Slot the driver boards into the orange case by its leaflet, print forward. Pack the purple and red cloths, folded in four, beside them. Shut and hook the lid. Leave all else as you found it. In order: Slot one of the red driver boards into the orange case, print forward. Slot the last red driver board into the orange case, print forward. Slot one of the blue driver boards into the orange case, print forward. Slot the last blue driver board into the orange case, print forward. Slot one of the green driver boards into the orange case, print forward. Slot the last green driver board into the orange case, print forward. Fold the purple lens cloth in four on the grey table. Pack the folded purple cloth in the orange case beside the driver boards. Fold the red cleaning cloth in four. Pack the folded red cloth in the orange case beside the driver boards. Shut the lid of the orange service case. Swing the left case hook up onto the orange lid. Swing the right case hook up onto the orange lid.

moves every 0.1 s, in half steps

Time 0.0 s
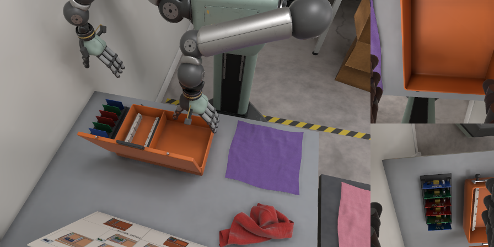C556 R404670433501600501596499472126t500425645i523574647m500574647r477574647e414587506 L493687374500600500404500528126t500576645i523426647m500426647r477426647e565597384

R502498500 L502498500
B500505500
B500518500
R506496501 B500534500
L513498499 B500546499
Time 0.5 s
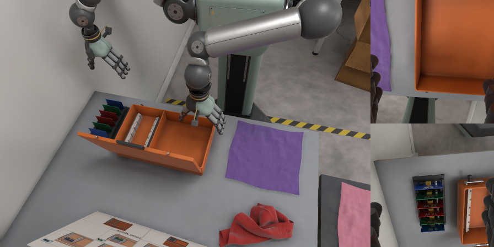C556 R413670430502600501596499472126t500425645i523574647m500574647r477574647e421587504 L501687371500600499404501528126t500576645i523426647m500426647r477426647e573597382

B500549500
B500543500
B500528500
B500511499
hold
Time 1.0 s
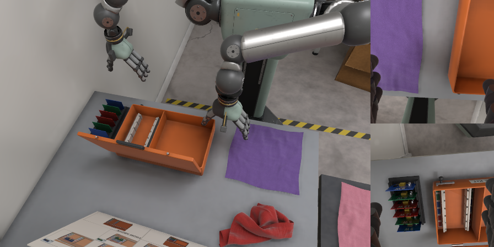C556 R430669425501600501596500472126t500425645i523574647m500574647r477574647e439587499 L518687366499600500404499528126t500576645i523426647m500426647r477426647e590597377

hold
hold
hold
hold
hold
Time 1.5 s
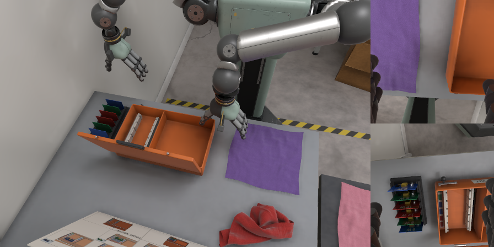C556 R429670426501600501596499472126t500425645i523574647m500574647r477574647e438587499 L517687367500600500404500528126t500576645i523426647m500426647r477426647e589597377

hold
hold
hold
R502498500500498500500t500502500i500498500m500498500r500498500
Rt500505500i500495500m500495500r500495500e510488494
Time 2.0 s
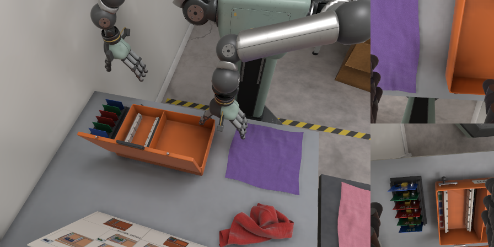C556 R428670426501600501596499472126t500426645i523572647m500572647r477572647e438587499 L517687367500600500404500528126t500576645i523426647m500426647r477426647e589597377

R499498498500494500500t500508500i500492500m500492500r500492500
R497498497500490500500t500510500i500490500m500490500r500490500
R493498496500488500500t500510500i500490500m500490500r500490500
R491498494500484502500t500508500i500489500m500489500r500489500
R490500491500480502500t500507499i500489499m500489499r500489499
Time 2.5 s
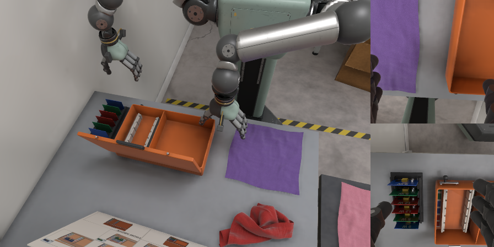C556 R426670424501600501599499483100t500439646i523557647m500557647r477557647e440585497 L517687367500600500404500528126t500576645i523426647m500426647r477426647e589597377

R488500491500478500500t500506499i500489499m500489499r500489499
R486502489500476500500t500506500i500490500m500490500r500490500
R484504488500474502500t500507499i500489500m500489500r500489500
R484504488500474502500t500508499i500489500m500489500r500489500
R484504488498474500500t500510500i500488500m500488500r500488500
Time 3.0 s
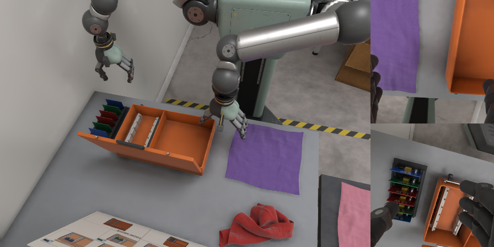C556 R421671420501600501600499507075t500448645i523541646m500541646r477541646e440583492 L517687367500600500404500528126t500576645i523426647m500426647r477426647e589597377

R484506488500474500500t500510500i500488500m500488500r500488500
R484506488500476502500t500510500i500488500m500488500r500488500
R486506489500476502500t500510500i500488500m500488500r500488500
R486508489500474500500t500510500i500488500m500488500r500488500
R485508486500474500500t500511500i500488500m500488500r500488500
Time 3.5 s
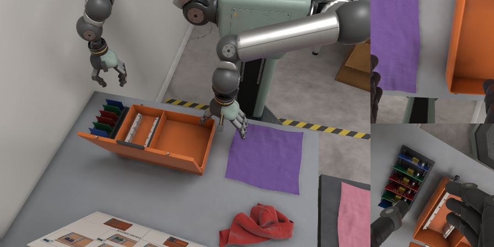C556 R416674417501600501595499531044t500462645i523523647m500523647r477523647e440583487 L517687367500600500404500528126t500576645i523426647m500426647r477426647e589597377

R485508486498474501500t500512500i500495500m500495500r500495500e490508479
R484508488498474501500t500512500i500495500m500495500r500495500e488510483
R486510489500474500500t500512500i500496500m500496500r500496500
R487510487500474500500t500512500
R487510487500474502500t500503499e488512479
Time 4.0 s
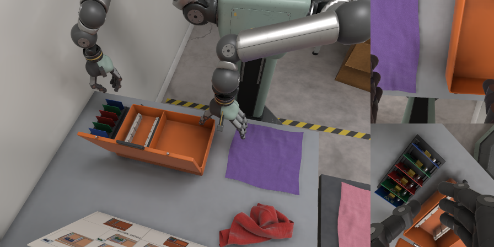C556 R412677413501600500585499553021t500478645i523516647m500516647r477516647e438584482 L517687367500600500404500528126t500576645i523426647m500426647r477426647e589597377

R484510488500474502500t500509497i500494498m500494498r500494498e482520481
R484512488500474500500t500502500i500499500m500499500r500499500
R485514486500474500500t500503500i500501500m500501500r500501500
R487516487500474502500t500499501i500501501m500501501r500501501
R487518487500474502500t500507498i500497499m500497499r500497499
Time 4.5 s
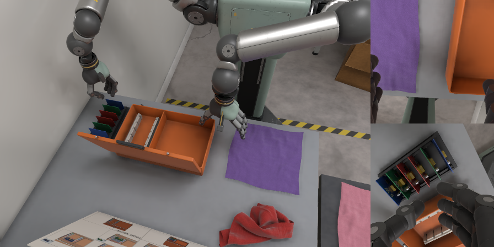C556 R407681409500600500569500572016t500481644i523514646m500514646r477514646e436587477 L517687367500600500404500528126t500576645i523426647m500426647r477426647e589597377

R487518487500474500500t500500501i500501500m500501500r500501500
R487522487500474500500t500500501i500501500m500501500r500501500
R485526486500474502500t500499501i500503501m500503501r500503501
R485528484498474501500
R487528485500474500500
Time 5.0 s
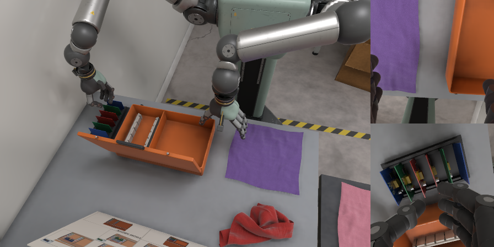C556 R403689404500600500549500587015t500482645i523515647m500515647r477515647e435589470 L517687367500600500404500528126t500576645i523426647m500426647r477426647e589597377

R489526487500476500500
R489524487500478500500
R490522489500480502500
R494520492500482502500
R496514493498486500500
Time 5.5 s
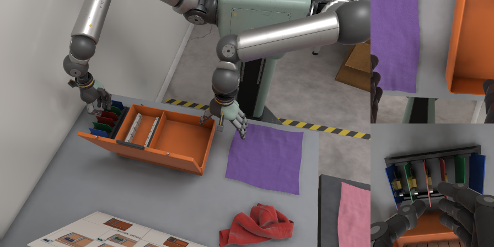C556 R399696401500600500532500595016t500482645i523515647m500515647r477515647e434591464 L517687367500600500404500528126t500576645i523426647m500426647r477426647e589597377

R495510495498490500500
R499506498500494500500
R500504498500496502500
hold
R503498503500500500500
hold
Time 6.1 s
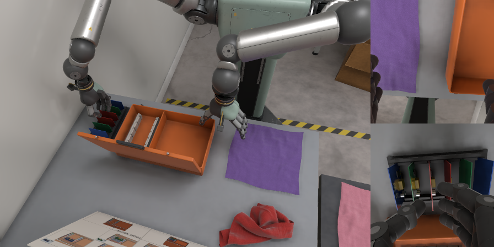C556 R399697400500600500527500596016t500482645i523515647m500516647r477516647e433592462 L517687367500600500404500528126t500576645i523426647m500426647r477426647e589597377

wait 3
R504496501
R504494501
hold
R503496503
R503498503
hold
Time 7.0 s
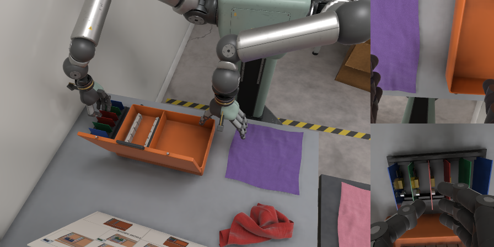C556 R399697400500600500527500596016t500482645i523515647m500516647r477516647e433592462 L517687367500600500404500528126t500576645i523426647m500426647r477426647e589597377

R503498503t500503500i500497500m500497500r500497500
R503498507t500501500i500499500m500499500r500499500
R503500513t500508497i500495498m500495498r500495498
R504502519t500502500i500497500m500497500r500497500
R505504522t500503499i500498499m500498499r500498499
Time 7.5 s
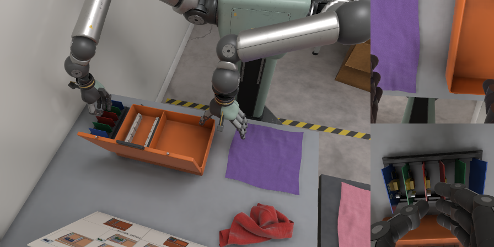C556 R399698403500600500527500596007t500487644i523512646m500512646r477512646e433592465 L517687367500600500404500528126t500576645i523426647m500426647r477426647e589597377

R505506522t500509497i500495499m500495499r500495499
R504508517t500500501i500500501m500500501r500500501
R503510513t500502499i500499500m500499500r500499500
R504512511t500496502i500502501m500502501r500502501
R504514511
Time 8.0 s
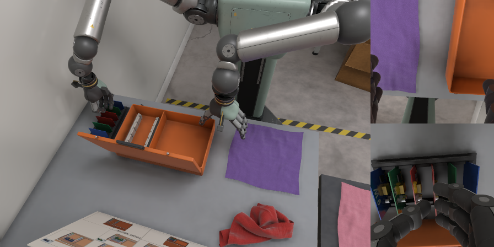C556 R400701406500600500527500596004t500489644i523511646m500511646r477511646e432593468 L517687367500600500404500528126t500576645i523426647m500426647r477426647e589597377

R504514509
R503510505
R501506502
hold
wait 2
R503500503
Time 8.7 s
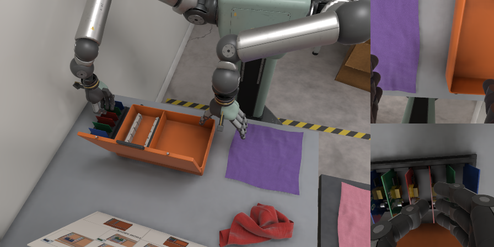C556 R400704407500600500527500596007t500487644i523511647m500511647r477511647e431594468 L517687367500600500404500528126t500576645i523426647m500426647r477426647e589597377

R503504503
R504508501
R502510500
R502510500
R502508500
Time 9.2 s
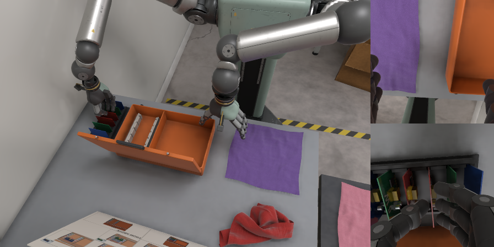C556 R400706407500600500527500596007t500487644i523511647m500511647r477511647e430596468 L517687367500600500404500528126t500576645i523426647m500426647r477426647e589597377

R503508503
R503506503
hold
hold
hold
Rt500503500i500497500m500497500r500497500
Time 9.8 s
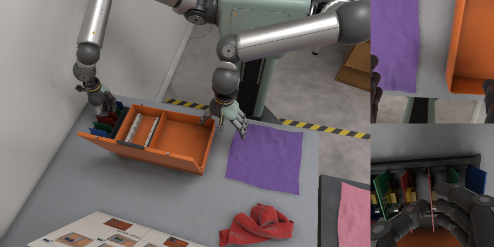C556 R400708407500600500527500596007t500487645i523511647m500511647r477511647e429596467 L517687367500600500404500528126t500576645i523426647m500426647r477426647e589597377

Rt500504500i500495500m500495500r500495500
hold
Rt500504500i500495500m500495500r500495500
Rt500499500i500499500m500499500r500499500
Rt500508496i500496498m500496498r500496498
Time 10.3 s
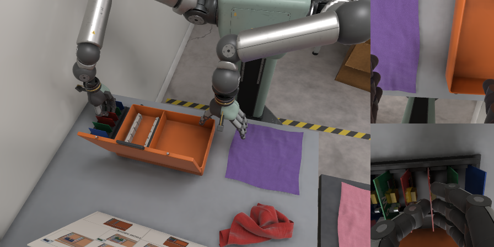C556 R400708407500600500527500596000t500489645i523507647m500507647r477507647e429596467 L517687367500600500404500528126t500576645i523426647m500426647r477426647e589597377

Rt500516492i500492496m500492496r500492496
Rt500522488i500489495m500489495r500489495
Ri500490495m500490495r500490495
Ri500489495m500489495r500489495
hold
R502496500
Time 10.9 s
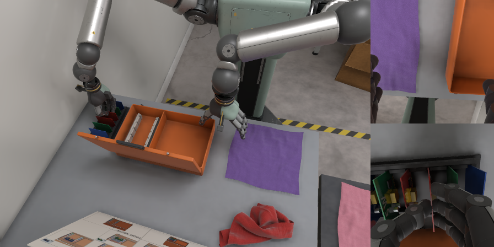C556 R400708407500600500527500596000t500492644i523506646m500506646r477506646e429596467 L517687367500600500404500528126t500576645i523426647m500426647r477426647e589597377

R502492500
R501486502
R501480502
R502474500
R502470500
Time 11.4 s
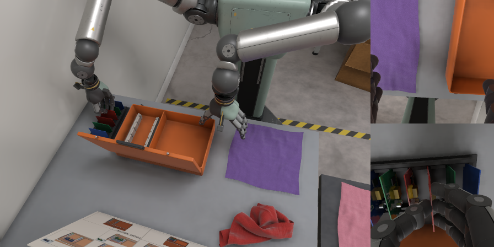C556 R400704407500600500527500596000t500492644i523506646m500506646r477506646e430595468 L517687367500600500404500528126t500576645i523426647m500426647r477426647e589597377

R504470501
R504470501
R502470500
R501470502
R501470502
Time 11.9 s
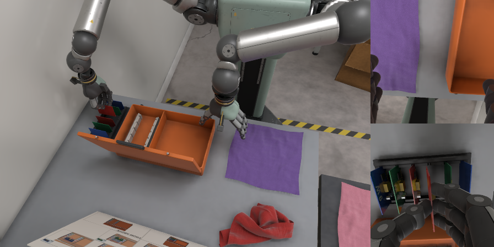C556 R400696407500600500527500596000t500492644i523506646m500506646r477506646e433591470 L517687367500600500404500528126t500576645i523426647m500426647r477426647e589597377

R502468500
R504470501
R504470501e501498502
R501470502e497504503
R501472502e498502501
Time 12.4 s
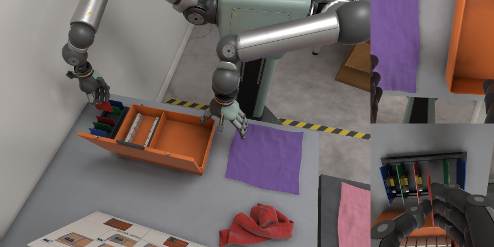C556 R400689407500600500528500596000t500492644i523506646m500506646r477506646e434589471 L517687367500600500404500528126t500576645i523426647m500426647r477426647e589597377

R501478502e500500498
R504486501e501500494
R504492501
R502494500
hold
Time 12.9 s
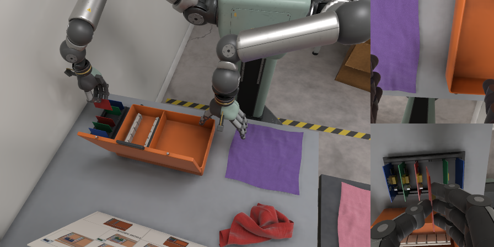C556 R400686407500600500527500596000t500492644i523506646m500506646r477506646e435589472 L517687367500600500404500528126t500576645i523426647m500426647r477426647e589597377

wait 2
R504498499
R508498494502500500500
R513496487
R517498481504500499500
R523498472504500499500e500508463
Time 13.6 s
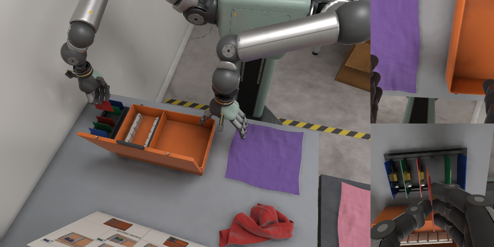C556 R402686405500600502527498596000t500492644i523506646m500506646r477506646e435588468 L517687367500600500404500528126t500576645i523426647m500426647r477426647e589597377

R529498466504500499500e495516460
R531498464507500497500e496518456
R531498462507500497500e500516449
R531498462507500497500e508510446
R532498460507500497500e511512445
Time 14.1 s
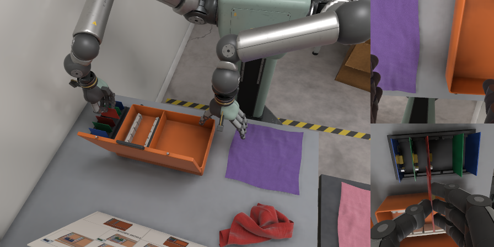C556 R409686394502600508527492596000t500492644i523506646m500506646r477506646e436592457 L517687367500600500404500528126t500576645i523426647m500426647r477426647e589597377

R534498461504500499500e510514449
R534500461504500499500e511512451
R536498459
R537498457500500500500
R537500457
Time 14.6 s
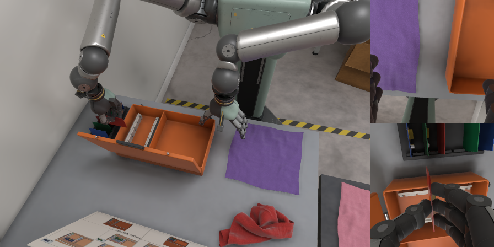C556 R418686383503599511527488595000t500492644i523506646m500506646r477506646e439593445 L517687367500600500404500528126t500576645i523426647m500426647r477426647e589597377

R537502457
R539502458e514518458
R536502459e505528462
R533504465e500534465
R528506469e498536465
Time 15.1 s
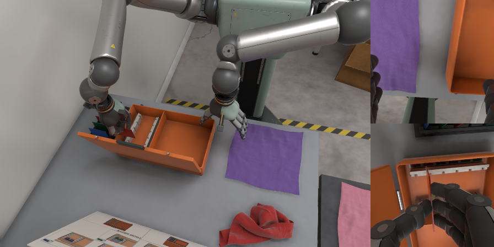C556 R427688372503599511527489595000t500492644i523506646m500506646r477506646e442598436 L517687367500600500404500528126t500576645i523426647m500426647r477426647e589597377

R524514475e497536469
R519520480e498532473
R513532487
R510540492
R507538497
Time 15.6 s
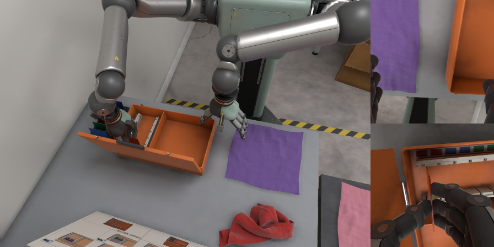C556 R431695366503599511527488595000t500492644i523506646m500506646r477506646e441606430 L517687367500600500404500528126t500576645i523426647m500426647r477426647e589597377

R504526501
R503516503e504504493
R502510500
hold
hold
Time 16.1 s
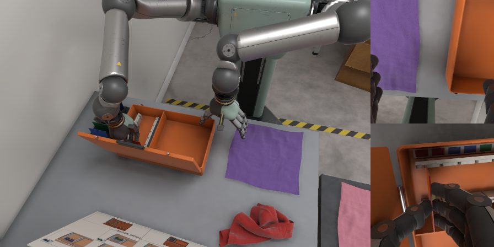C556 R431700367503599511527489596000t500492644i523506646m500506646r477506646e440607430 L517687367500600500404500528126t500576645i523426647m500426647r477426647e589597377

hold
R500500498t500519490i500488495
R499500494
R499502494e506514483
R499502496e504516484
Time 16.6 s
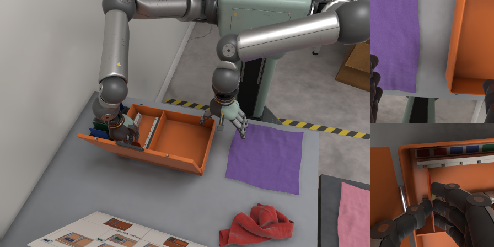C556 R431700366503599510527490596000t500493644i523506647m500506646r477506646e440608430 L517687367500600500404500528126t500576645i523426647m500426647r477426647e589597377

R500504498
R500504498
R500506498
R502508500
R502510500
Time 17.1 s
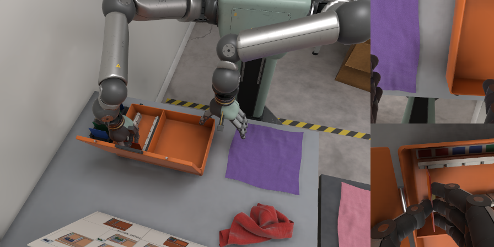C556 R431701365502599510527490596000t500493644i523506647m500506646r477506646e440609430 L517687367500600500404500528126t500576645i523426647m500426647r477426647e589597377

R502510500
R502510499
R502508499
R500506498
hold
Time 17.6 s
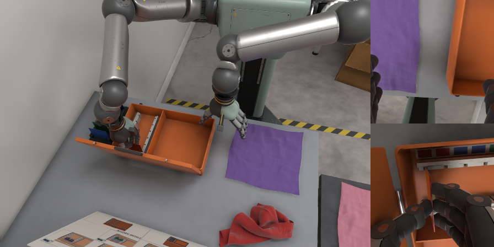C556 R431703365503599510527490596000t500493644i523506647m500506646r477506646e439610429 L517687367500600500404500528126t500576645i523426647m500426647r477426647e589597377

R502502500i500487493m500488494
R502500500
hold
Rt500516491i500489494m500489495r500490495
R502500500498500500500t500513493i500490495m500491496r500491496
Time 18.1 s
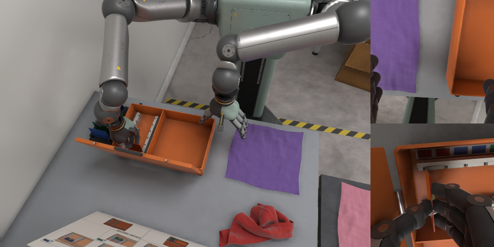C556 R431703365503600510527490596000t500493644i523506646m500506646r477506646e439610430 L517687367500600500404500528126t500576645i523426647m500426647r477426647e589597377

R502502500493500503500t500511495i500492496m500492497r500493497
R501502502489500504500t500509496i500492497m500493497
R502500500486500505500t500508496i500493497m500494497r500494497
R502500500485500505500t500508496
R500500498485500505500t500507497r500495498
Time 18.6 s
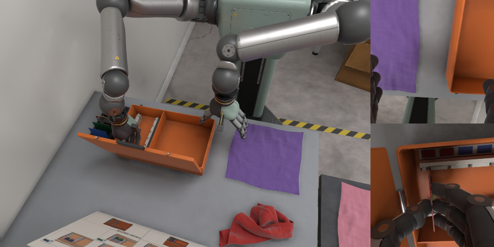C556 R431704366499600497527504596000t500492644i523506646m500506646r477506646e433610438 L517687367500600500404500528126t500576645i523426647m500426647r477426647e589597377

R502502500485500505500i500494498m500495498
R503502503485500503500t500507497
R505500503487500503500i500495498
R503500503491500502500r500495498
hold
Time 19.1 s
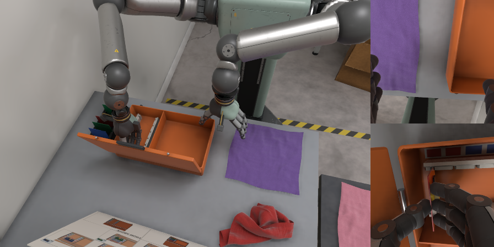C556 R431705366496599486527515595000t500491645i523506646m500506646r477506646e428611446 L517687367500600500404500528126t500576645i523426647m500426647r477426647e589597377

hold
Rt500507497m500496498r500496498
R503500503498500501500
R503502503493500503500
R503502503491500502500
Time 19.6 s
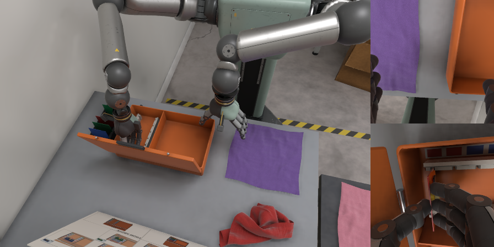C556 R431706366495598483527518595000t500491645i523506646m500506646r477507646e427611448 L517687367500600500404500528126t500576645i523426647m500426647r477426647e589597377

R501504502491500502500
R501504502491500502500
R504504501493500503500
R502504500e500498500
R501504502498500501500e505492495
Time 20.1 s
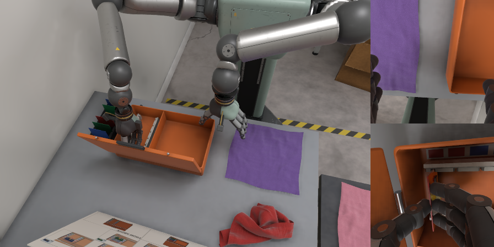C556 R431708366493597478527523594000t500491645i523506646m500506646r477507646e426612451 L517687367500600500404500528126t500576645i523426647m500426647r477426647e589597377

R502502500
hold
hold
hold
R502502500
R502504500
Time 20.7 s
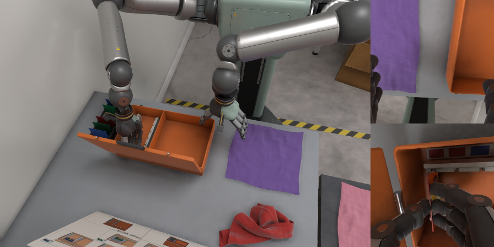C556 R431708366493597477527524593000t500491645i523506646m500506646r477506646e426612451 L517687367500600500404500528126t500576645i523426647m500426647r477426647e589597377

R502506500
R502508500
Rt500508496i500497499m500497499r500497499
hold
hold
R501502502t500504499i500499500m500499500r500499500
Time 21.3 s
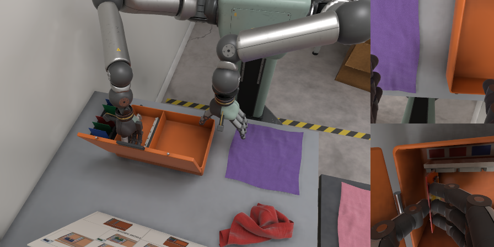C556 R431708366493597477527524593000t500490645i523506646m500506646r477506646e426612451 L517687367500600500404500528126t500576645i523426647m500426647r477426647e589597377

R503500503t500500501i500499500m500499500r500499500
R503500505t500499500i500501500m500501500r500501500
hold
R501496502t500500499i500502500m500502500r500502500
Rt500499500m500502500r500502500
Rt500497500i500503500m500503500r500503500
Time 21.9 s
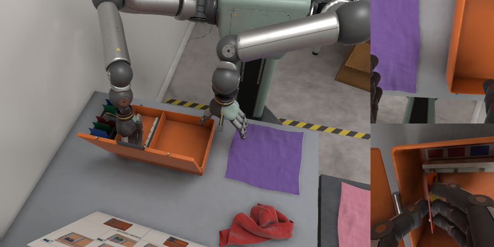C556 R431709366493597477527524593002t500488645i523507646m500508646r477508646e426612451 L517687367500600500404500528126t500576645i523426647m500426647r477426647e589597377

hold
Rt500499500i500503500m500502500r500502500
Rm500502500r500502500
Ri500503501m500502501r500502501
R503494503m500502501
R503488503i500502500
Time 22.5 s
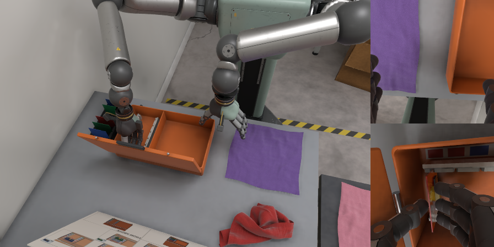C556 R431708366493597477527524593008t500486645i523512647m500511647r477512647e426612451 L517687367500600500404500528126t500576645i523426647m500426647r477426647e589597377

R503478503m500501500r500501500
R501472504
R498464510
R494460517
R485466527502500500500
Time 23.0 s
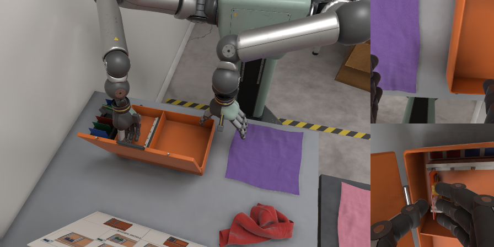C556 R430700369493597477527524593008t500486645i523513646m500512647r477512647e426609455 L517687367500600500404500528126t500576645i523426647m500426647r477426647e589597377

R478476534504500499500
R473486537507500497500
R471494534507500497500
R469498536509500498500
R466498533511500498500
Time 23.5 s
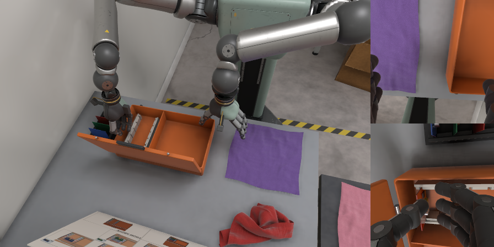C556 R422698378495599483527517595008t500486645i523513646m500512647r477512647e424608462 L517687367500600500404500528126t500576645i523426647m500426647r477426647e589597377

R463496535511500498500e495508505
R463498537511500498500e494508507
R462498538509500498500
R458498538509500498500e504492501
R461498536511500498500e510484494
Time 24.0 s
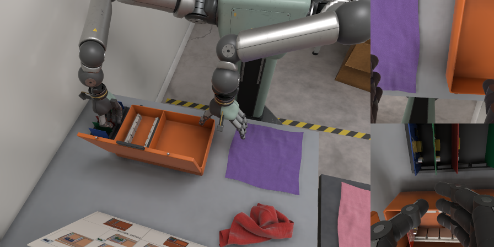C556 R410698387498600492527508596008t500486645i523513646m500512647r477512647e423609464 L517687367500600500404500528126t500576645i523426647m500426647r477426647e589597377

R463496535511500498500e508486492
R466496533509502498500
R465498535509502498500e506490491
R470504534506500499500e508488494
R474510531504498501500
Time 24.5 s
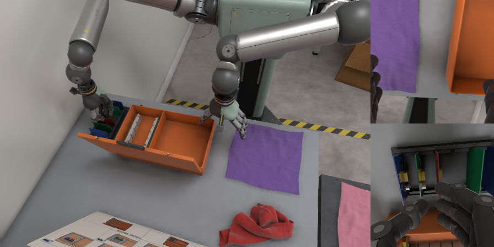C556 R401698396500600499528501596008t500486645i523513646m500512647r477512647e425606464 L517687367500600500404500528126t500576645i523426647m500426647r477426647e589597377

R482516527
R485518521
R491514514
R496508509
hold
